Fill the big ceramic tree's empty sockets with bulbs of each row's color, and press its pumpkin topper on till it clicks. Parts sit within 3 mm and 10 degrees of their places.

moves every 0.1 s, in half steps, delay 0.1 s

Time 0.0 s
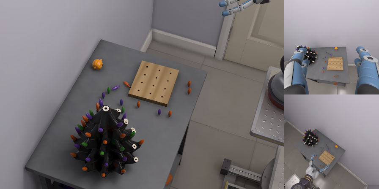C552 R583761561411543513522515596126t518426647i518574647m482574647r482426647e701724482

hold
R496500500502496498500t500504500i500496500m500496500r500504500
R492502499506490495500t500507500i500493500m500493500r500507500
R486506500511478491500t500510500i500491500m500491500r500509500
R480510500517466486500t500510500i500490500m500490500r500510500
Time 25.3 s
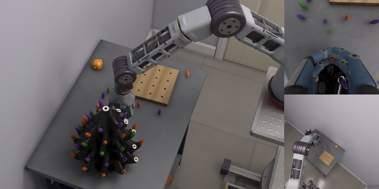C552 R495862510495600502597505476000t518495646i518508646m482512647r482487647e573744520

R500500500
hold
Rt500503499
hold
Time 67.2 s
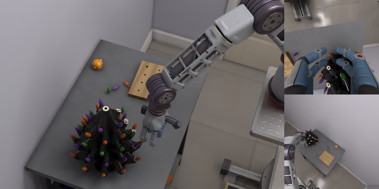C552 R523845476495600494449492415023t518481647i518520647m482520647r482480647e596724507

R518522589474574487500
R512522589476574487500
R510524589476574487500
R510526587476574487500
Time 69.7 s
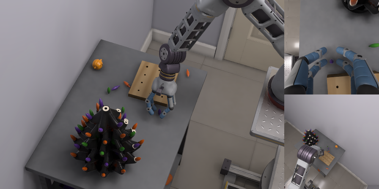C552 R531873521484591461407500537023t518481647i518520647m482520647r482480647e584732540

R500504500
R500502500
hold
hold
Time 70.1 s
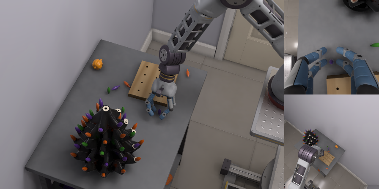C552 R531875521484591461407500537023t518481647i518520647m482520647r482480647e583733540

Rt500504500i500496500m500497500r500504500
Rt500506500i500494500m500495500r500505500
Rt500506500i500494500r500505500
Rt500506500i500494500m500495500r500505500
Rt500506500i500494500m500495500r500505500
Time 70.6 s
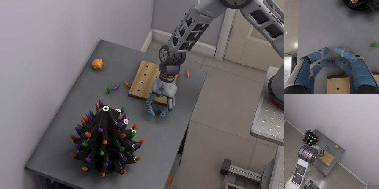C552 R532875521484591461407500537011t518487647i518514647m482516647r482485647e583733540

Rt500506500i500494500m500495500r500505500
Rt500506500i500494500m500499500r500501500
Rt500501499i500498499m500498499r500503499
R500494500t500503498i500494497m500493497r500508497
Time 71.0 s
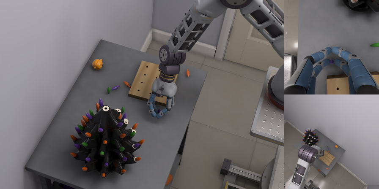C552 R531875521484591461407500537000t518494647i518508647m482514647r482487647e583733540

R500484500t500506496i500490495m500488495r500513495
R500468500t500508496i500488494m500485494r500515494
R500450500500498500500t500502499i500497498m500494498r500506497
R499444494502488502500i500497499r500505498
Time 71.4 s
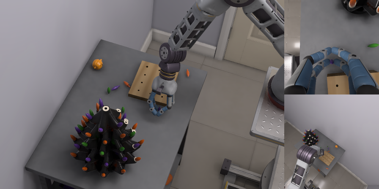C552 R531870521484591461407500537000t518494646i518506646m482512646r482488647e585731540

R496450486505472507500i500497499
R494464479509454511500
R493472475512440515500
R492478469512432517500
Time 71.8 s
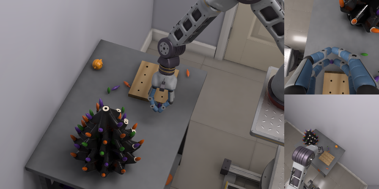C552 R531861518488592462401493515000t518494646i518507646m482513646r482488647e591725538

R492478467512430517500
R492478467514430517500
R492474467516430516500
R492474467516430516500
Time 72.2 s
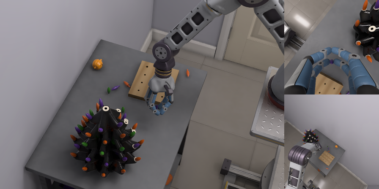C552 R529856511495594468410482460000t518494646i518507646m482513646r482488647e593724531

R492472467514430517500
R494476466514430515500
R492476467516428514500
R492478467516428514500
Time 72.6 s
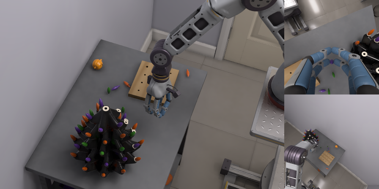C552 R528851505498597475437479425000t518494646i518507646m482513646r482488647e594723527

R490476467516430514500
R490476467516430514500
R490474465518430514500
R492474467518432514500
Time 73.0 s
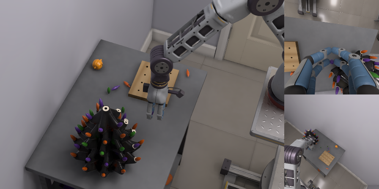C552 R526846498498599487490487401000t518494646i518507646m482513646r482488647e597721519

R494476468516436514500
R491486473513444513500
R485502476511456509500
R480520480509472505500
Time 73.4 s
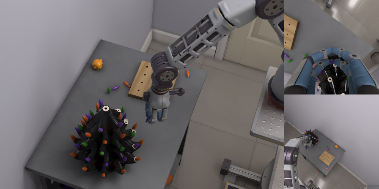C552 R525843493493600495526497404000t518494646i518507646m482513646r482488647e599720516

R478532486
R481532492
R487524495
R494512497
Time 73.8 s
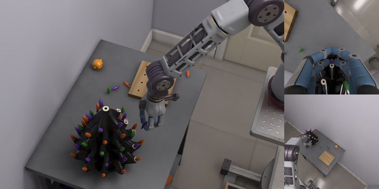C552 R521848490492600497534500406000t518494646i518507646m482513646r482488647e595724513

hold
hold
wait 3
R498498500
R494498499
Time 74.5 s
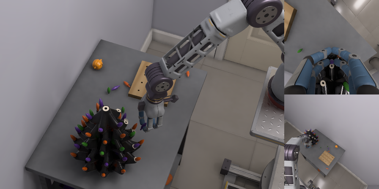C552 R520849490492600497534500406000t518494646i518507646m482513646r482488647e594725512

R490496497
R489496495
R489496495
R489496495
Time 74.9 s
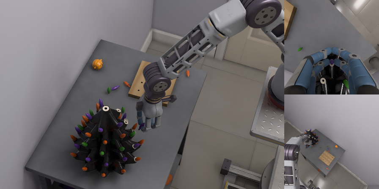C552 R518849489492600497534500406000t518494646i518507646m482513646r482488647e593726512

R488496497
R490496497
R490498497
R490500497
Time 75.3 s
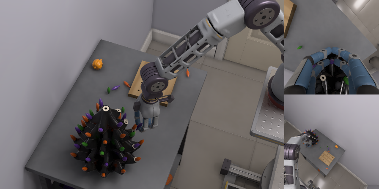C552 R516848489492600497534500406000t518494646i518507646m482513646r482488647e592727512

R492502497
R494502499
R496504498
hold
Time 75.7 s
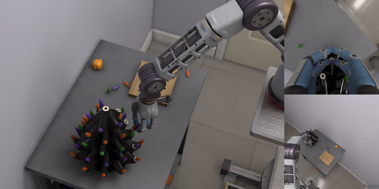C552 R514848488492600497534500406000t518494646i518507646m482513646r482488647e591727511

R498504498
R498504498
R498506498
R498506498
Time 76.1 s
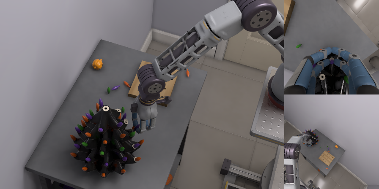C552 R514849488492600497534500406000t518494646i518507646m482513646r482488647e590728511

R496506498
R496506498
R496506498
R496508498
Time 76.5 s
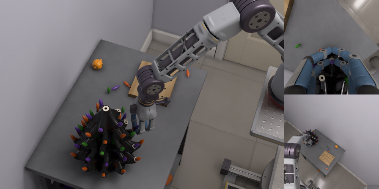C552 R513850488492600497534500406000t518494646i518507646m482513646r482488647e589729511

hold
R498506500
R498504500
R498504500
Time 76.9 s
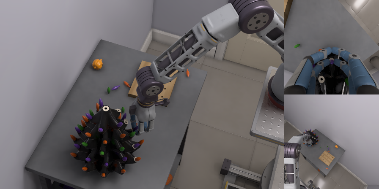C552 R513852487492600497534500406000t518494646i518507646m482513646r482488647e588730510

R498504498
R500500500
hold
hold
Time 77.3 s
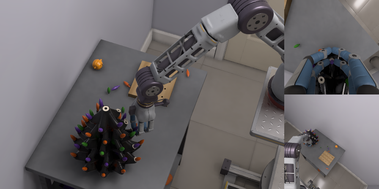C552 R513852487492600497534500406000t518494646i518507646m482512646r482488647e588730510

hold
hold
hold
Rt500501500i500498499m500496499r500505498
Rt500495500i500504500m500500499r500500499
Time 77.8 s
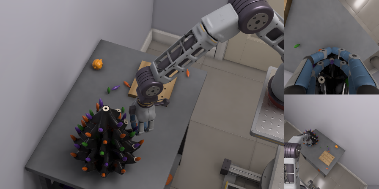C552 R513852487492600497534500406000t518494646i518507646m482513646r482488647e588730510

Rt500489501i500510501m500505500r500495500
Rt500488501i500512501m500507500r500493500
Rr500493500
Rt500496500i500505500r500496500
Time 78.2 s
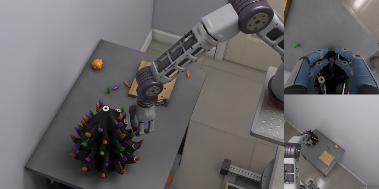C552 R513852487492600497534500406018t518482647i518517647m482518646r482482647e588730510

Rr500499500
hold
R502494502
R508486503
R515472506498502500500
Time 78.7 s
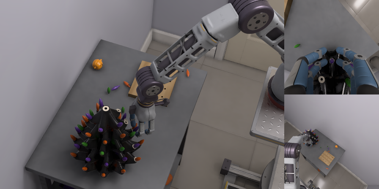C552 R513851488492600497534500406024t518480647i518520647m482520647r482480647e588730511

R521462512498506498500
R516460520494518497500
R509472525489534491500
R496484533485552488500
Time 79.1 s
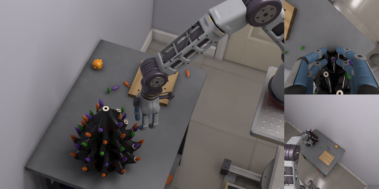C552 R516844490493600494526496404024t518480647i518520647m482520647r482480647e593725513

R488494538482562484500
R487498542480568484500
R487498542478572484500
R489496542478572484500
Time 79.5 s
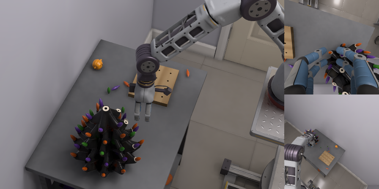C552 R515843498499599483482483403024t518480647i518520647m482520647r482480647e591725519

R489498542478572484500
R487500542478570484500
R484504540478570484500
R480510538478570482500
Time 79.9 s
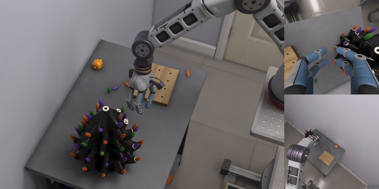C552 R512842506497595469436474427024t518480647i518520647m482520647r482480647e590726527

R478514537478570482500
R474518537478570482500
R474524533480570482500
R471530531480570482500
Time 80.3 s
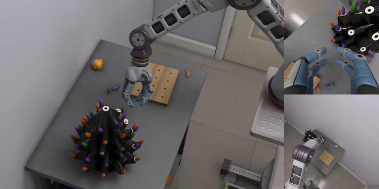C552 R507845513490590457407476471024t518480647i518520647m482520647r482480647e587729534

R469534530480570482500
R467532532478570484500
R467532530478570482500
R471536529480564484500
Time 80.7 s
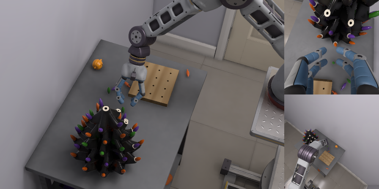C552 R500851519479585452403488521024t518480647i518520647m482520647r482480647e583733540

R475546525483552488500
R482550518489534491500
R491552509494516497500
R498542500
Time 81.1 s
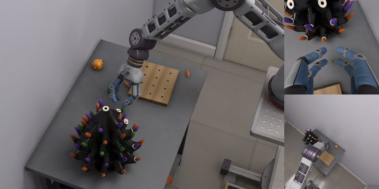C552 R495860523471582451414500551024t518480647i518520647m482520647r482480647e578739544

R500528500
R500514500
R500506500
hold
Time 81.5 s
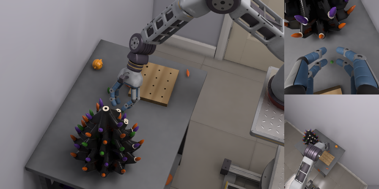C552 R495865523470582451414500552024t518480647i518520647m482520647r482480647e575742545

hold
R500506500
R502514502
R502526502
R500532502
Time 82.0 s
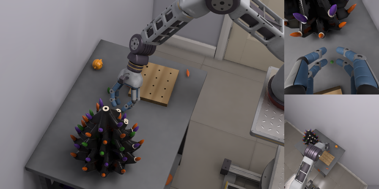C552 R496867523470582451414500552024t518480647i518520647m482520647r482480647e574743545

R500534502
R500526502
R500516500
R500510500
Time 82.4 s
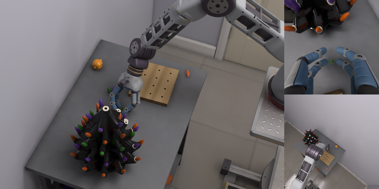C552 R496873524470582451414500552024t518480647i518520647m482520647r482480647e572747545

R500506500
R500502500
hold
hold
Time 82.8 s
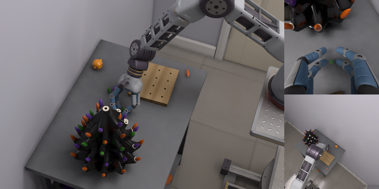C552 R496874524470582451414500552024t518480647i518520647m482520647r482480647e571748545

hold
Rt500503500i500498500m500498500r500502500
Rt500506500i500495500m500495500r500505500
Rt500506500i500495500m500495500r500505500
Rt500506500i500494500m500495500r500505500
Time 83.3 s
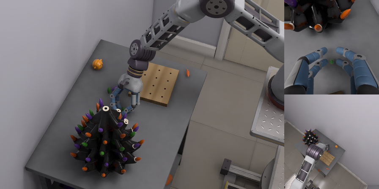C552 R496874524470582451414500552019t518483647i518518647m482518647r482482647e571748545

Rt500506500i500494500m500495500r500505500
Rt500506500i500494500m500495500r500505500
Rt500506500i500494500m500498500r500503500
Rt500505500i500494500m500500499r500500499
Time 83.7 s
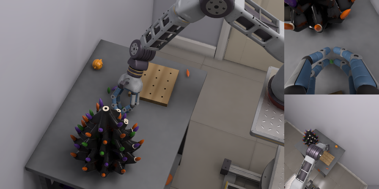C552 R496874524470582451414500552004t518491647i518511647m482513647r482487647e571748545

R500498500t500501499i500498499m500497499r500503499
R500488500t500504498i500494497m500491497r500508497
R500474500t500507496i500490494m500487495r500513495
R500454500502498500500t500506497i500492496m500489496r500511496
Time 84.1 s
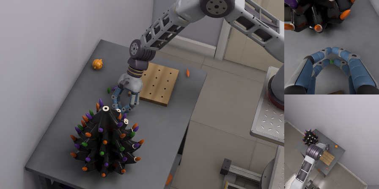C552 R496873524470582451414500552000t518494647i518507646m482513647r482487647e571747545

R502442498502492502500t500502499i500497499m500494498r500507498
R507440491505474508500i500497499
R513450487509456511500
R516460484514440515500
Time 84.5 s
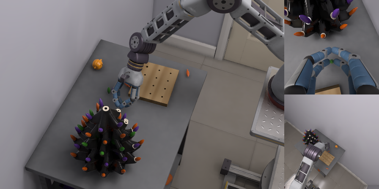C552 R496863523472582450411497545000t518494646i518507646m482513647r482488647e576741544

R516466482514430517500
R518470480514426517500
R518468478514426517500
R517464476514426517500
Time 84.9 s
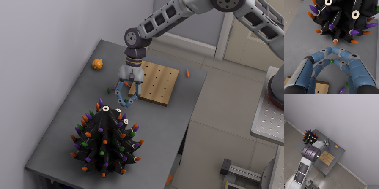C552 R500856519486584448401484501000t518494646i518507646m482513647r482488647e578739542

R517464476514426517500
R517464474516426516500
R517466474516426516500t500502499
R515466474516426516500
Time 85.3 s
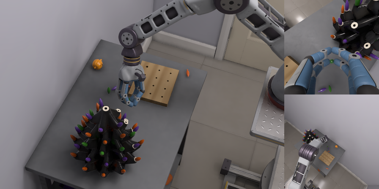C552 R504849515501589454417475450000t518494646i518507646m482513647r482488647e579736537

R515466476516426514500
R515466474516426514500
R515468474516426514500
R513468474515426512500
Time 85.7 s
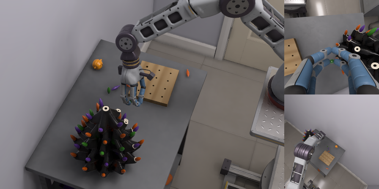C552 R508842510511594468456476414000t518494646i518507646m482513647r482488647e581734531

R511468473515426512500
R511466473515426512500
R513466472517426512500
R511468475517428510500
